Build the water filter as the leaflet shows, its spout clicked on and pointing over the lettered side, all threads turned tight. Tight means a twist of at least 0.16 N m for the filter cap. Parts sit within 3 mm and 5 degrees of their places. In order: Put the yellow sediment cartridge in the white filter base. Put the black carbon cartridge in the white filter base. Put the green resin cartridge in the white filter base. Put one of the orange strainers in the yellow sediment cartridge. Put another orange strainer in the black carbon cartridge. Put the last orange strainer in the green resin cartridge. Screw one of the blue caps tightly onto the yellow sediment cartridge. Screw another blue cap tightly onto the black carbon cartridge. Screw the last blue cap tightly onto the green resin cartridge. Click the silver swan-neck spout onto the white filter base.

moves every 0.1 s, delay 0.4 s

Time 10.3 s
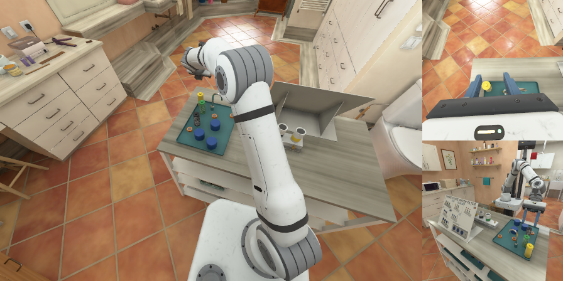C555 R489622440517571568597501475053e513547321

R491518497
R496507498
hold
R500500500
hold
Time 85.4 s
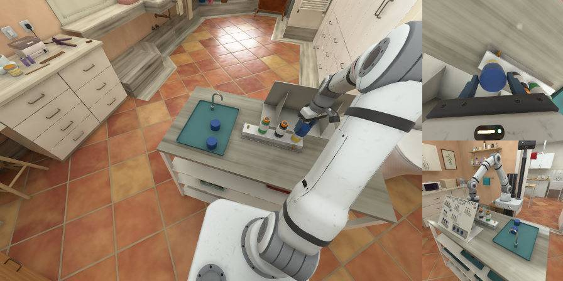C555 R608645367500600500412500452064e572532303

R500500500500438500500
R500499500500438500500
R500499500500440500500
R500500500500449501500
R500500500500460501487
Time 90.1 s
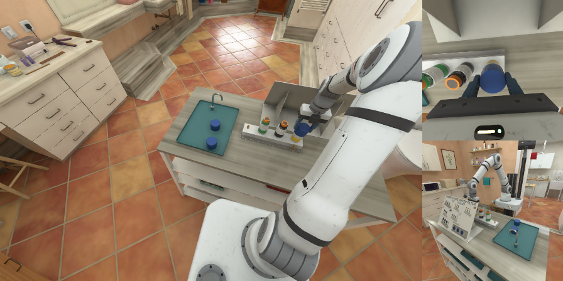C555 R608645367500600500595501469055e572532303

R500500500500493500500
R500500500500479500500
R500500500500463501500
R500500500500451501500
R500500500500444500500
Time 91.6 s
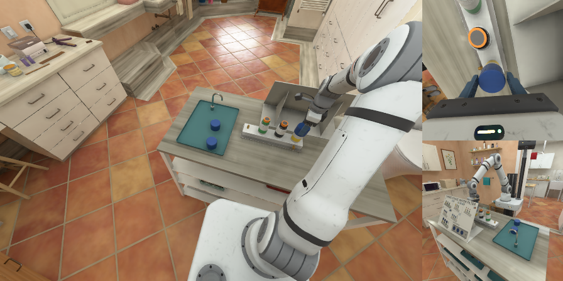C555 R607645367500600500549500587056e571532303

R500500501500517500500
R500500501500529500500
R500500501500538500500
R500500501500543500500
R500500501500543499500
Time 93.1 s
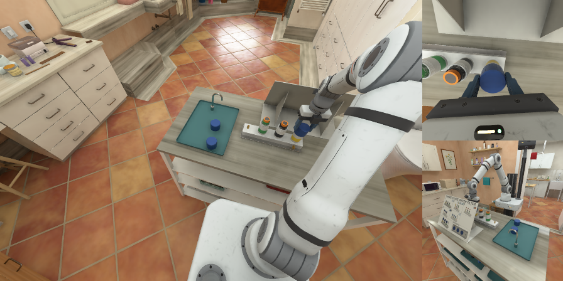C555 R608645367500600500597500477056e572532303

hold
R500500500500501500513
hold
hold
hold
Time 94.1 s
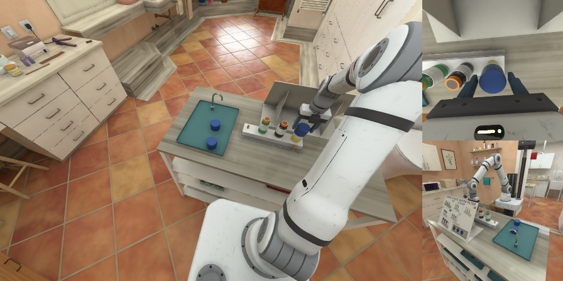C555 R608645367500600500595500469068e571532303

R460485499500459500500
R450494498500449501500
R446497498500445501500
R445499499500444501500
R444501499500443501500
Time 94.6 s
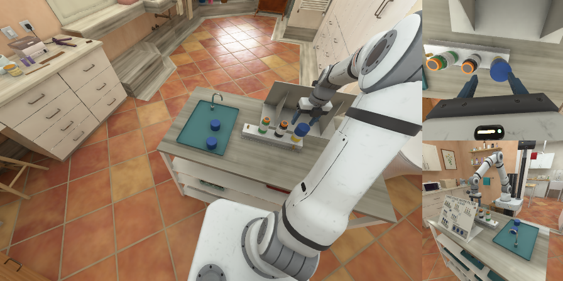C555 R597634367500600500600500504070e564526297

R444503498500443501500
R444505498500444501500
R444507498500444501500
R444509498500443501500
R444511498500443501500
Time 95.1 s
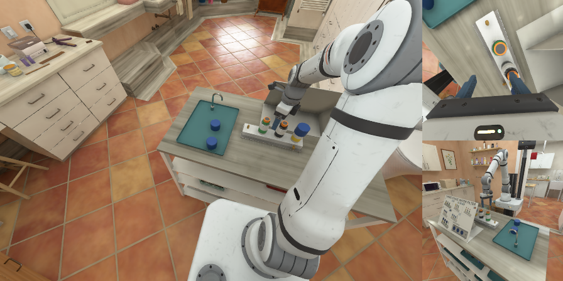C555 R569634366500600500548500588074e552522293

R444512498499443501500
R444515498499444501500
R444517498500444501500
R444519498500443501500
R444521498500443501500
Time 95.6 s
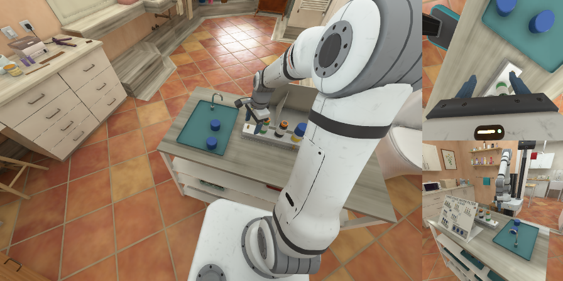C555 R539639365500600500449500586074e542522294

R448521499500447501500
R454520499500453501500
R464516499500463501500
R476511499500475501500
R487506499500487501500
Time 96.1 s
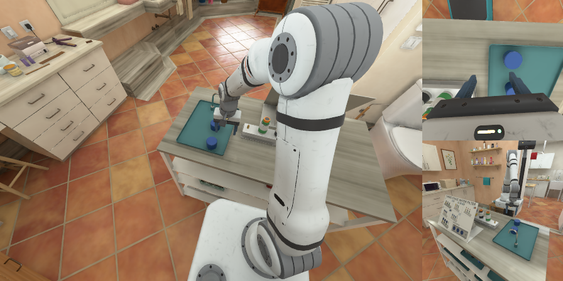C555 R511649364501600500400501503074e529527301

R495502500500495500500
R499500500500499500500
hold
hold
hold
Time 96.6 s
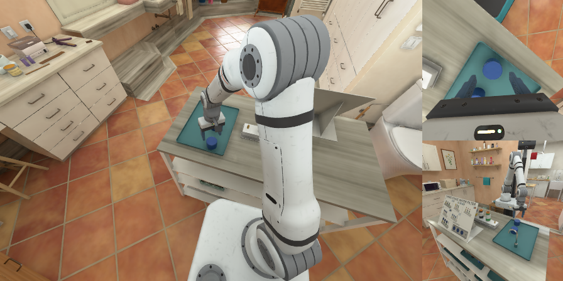C555 R499655364500600500407500462074e522530304

R501507500
R501515500
R501524501
R501529500
R501526500
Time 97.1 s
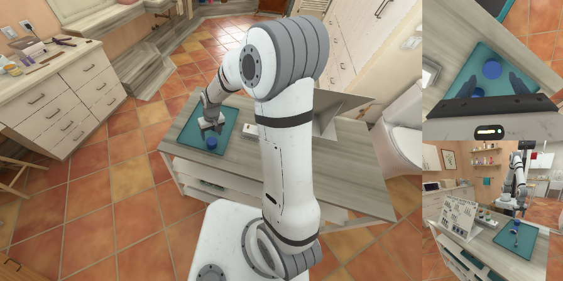C555 R499655364500600500407500462074e522531305

R500519500500500500477
R500510500
hold
R500500499
hold
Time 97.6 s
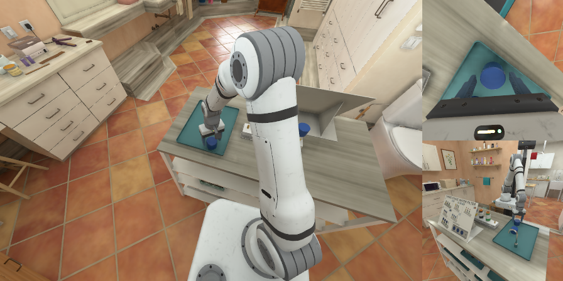C555 R499668364500600500407500463074e520536312

hold
hold
R500500500500500500495
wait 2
R500492500
R503483500500498500500
R513474501500490500500
R525471502500481500500
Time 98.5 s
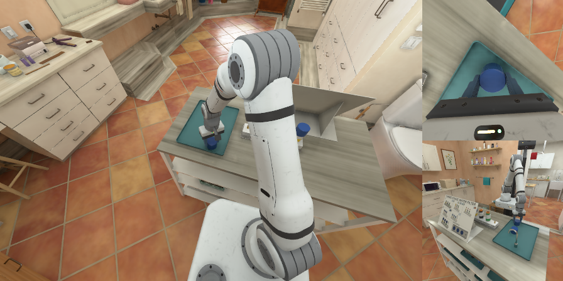C555 R499669364500600500407500463055e519537313

R540470503500469501500
R551470503500460501500
R556470503500456500500
R557471503500454499500
R557471504500454499500
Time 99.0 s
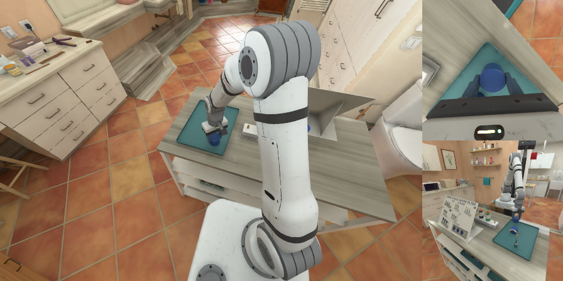C555 R507658365500600500416500445055e527530305

R558471505500454500500
R558471504500454500500
R558471504500453499500
R559474504500452499500
R559479504500451500500
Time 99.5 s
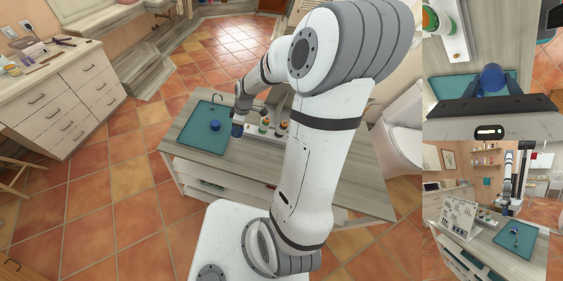C555 R536643366499600500482500402055e542523296

R555488504500453500500
R547497503500458500500
R532503502500469499500
R519505501500481499500
R508503501500491500500
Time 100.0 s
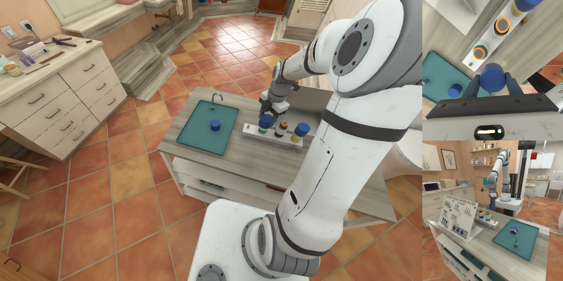C555 R566630368499600500563501422055e552522292

R503501500500497500500
hold
hold
R507501504500501500500
R515503508500503500500
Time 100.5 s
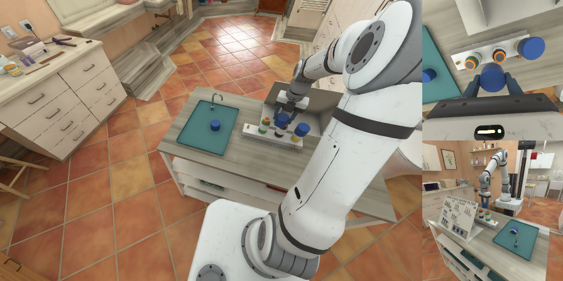C555 R578631369500600500588500453055e556523295

R521509512500504500500
R521515512501504500500
R513522507
R505525503
R500521500
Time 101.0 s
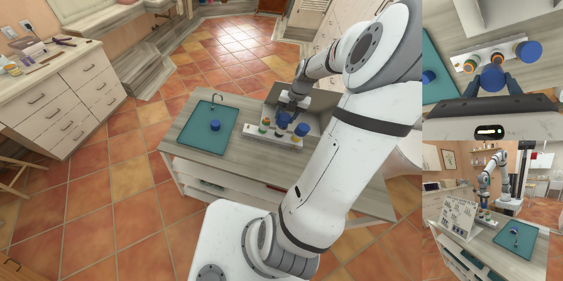C555 R583632371500600500587500451055e559526298

R500515499
R500507499
hold
hold
R500500501500515500500
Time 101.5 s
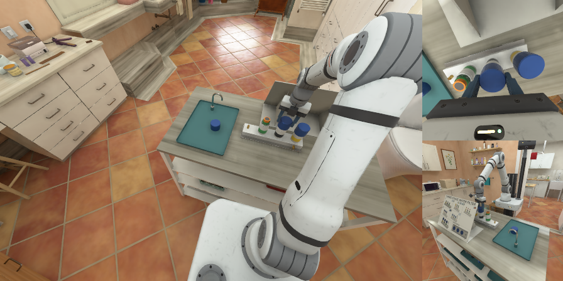C555 R587643374500600500586500449055e562530304

R500500501500532500500
R500501501500547500500
R500501501500556499500
R500501501499561499500
R500500501499562500500
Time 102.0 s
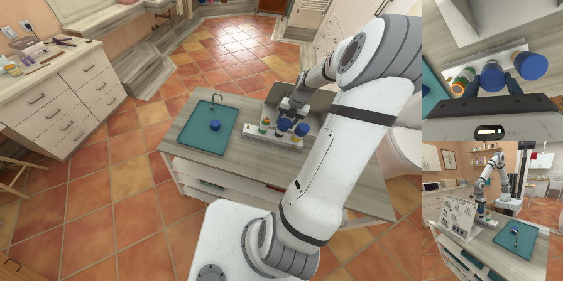C555 R587644374500600500578500437055e562530305

R500500501499562500500
R500500501499562499500
R500500501499562499500
R500500501500562500500
R500500501500562500500
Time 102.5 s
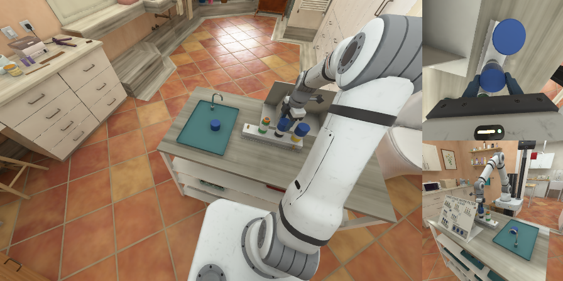C555 R587644374500600500486500401055e562530305

R500500501500562500500
R500500500500562500500
R500500500500562499500
R500500500500562499500
R500500500500562499500
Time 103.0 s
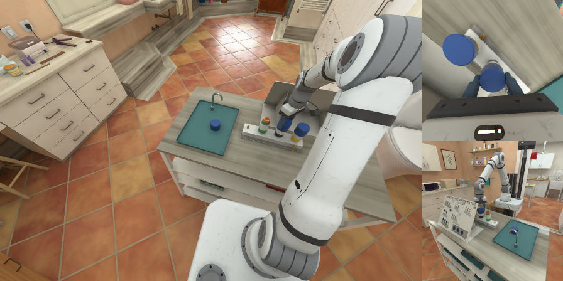C555 R587644374500600500405500469055e562530305

R500500500500562499500
R500500500499561499500
R500500500499561499500
R500500500499562499500
R500500500499562500500
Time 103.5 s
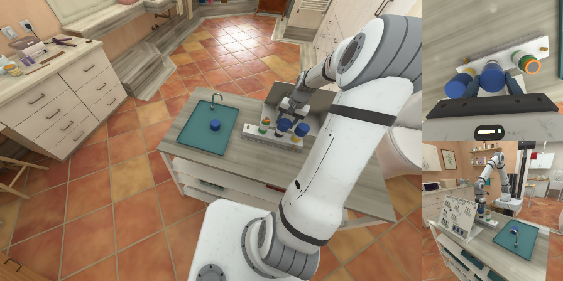C555 R587644374500600501431499572055e562530305

R500500500499561500500
R499500500499561500500
R499500500499562500500
R499500500499562500500
R499500500499560500500
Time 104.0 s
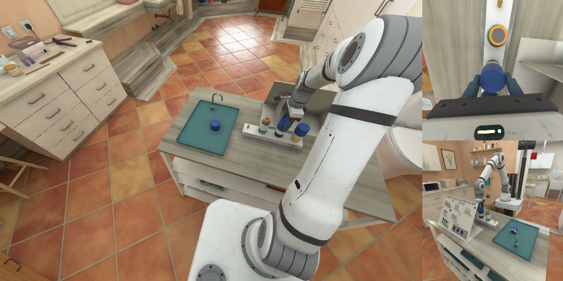C555 R588644374500600501535500594055e562530305

R499500500500552500500
R499500500500540500500
R500500500500523500500
hold
hold
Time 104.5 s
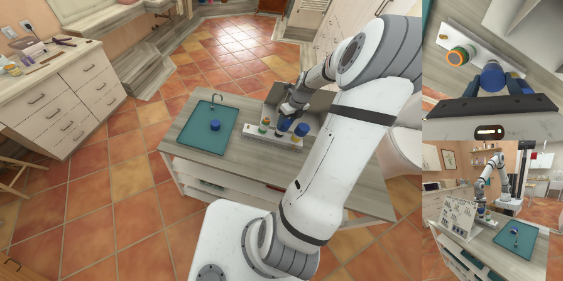C555 R587644373500600500599500512055e562530305

hold
R500500500500500500510
R500500500500500500509
hold
hold
hold
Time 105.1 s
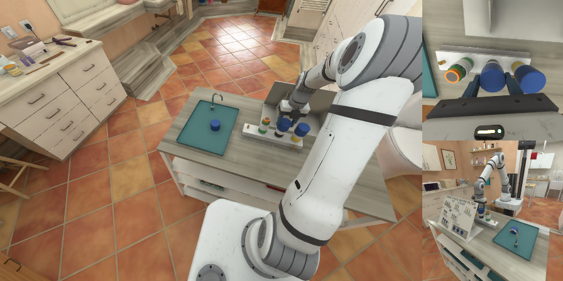C555 R587644373500600500599500484055e562530305

hold
R500500500500492500500
R500500500500478500500
R500500500500462500500
R500499500500449500500
R500499500500441500500
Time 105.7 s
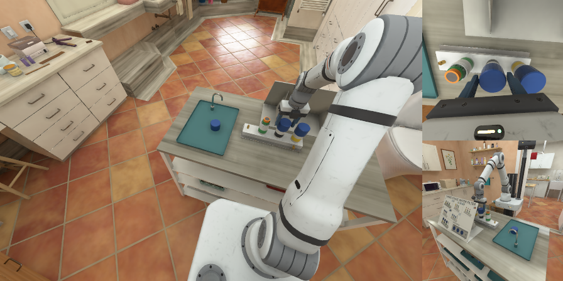C555 R587644373500600500599500488064e562530305

R500500500500439501500
R500500500500439501500
R501500500500438500500
R500499500500438500500
R500500500500439501500
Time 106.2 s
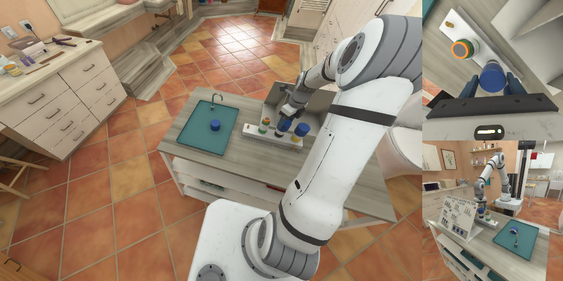C555 R587644374500600500571500570064e562530305

R500500501500439501500
R500500500500438501500
R499499500500438500500
R500500500500439500500
R500500500500439500500
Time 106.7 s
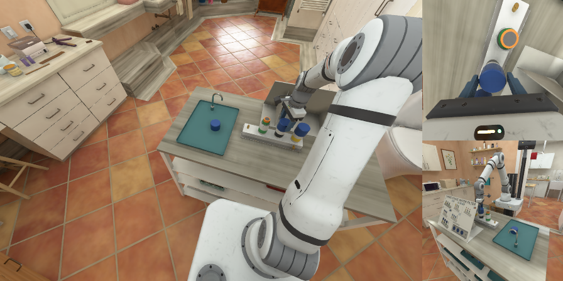C555 R588644374500600500468500595064e562530305

R500500500500438501500
R500499500500438501500
R500500500500439501500
R500500500500439500500
R500500499500438500500
